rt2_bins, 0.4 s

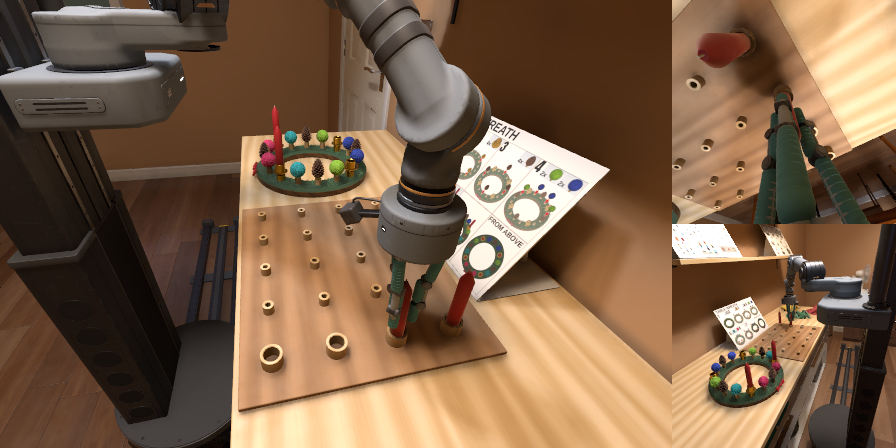R 489 -379 75, 0 0 -100, 14 -99 0, 22. Base. Camera 309 -669 457, 20 80 -56, 97 -23 3

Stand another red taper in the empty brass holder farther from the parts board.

0 128 128 133 128 128 128 220 128 128 128
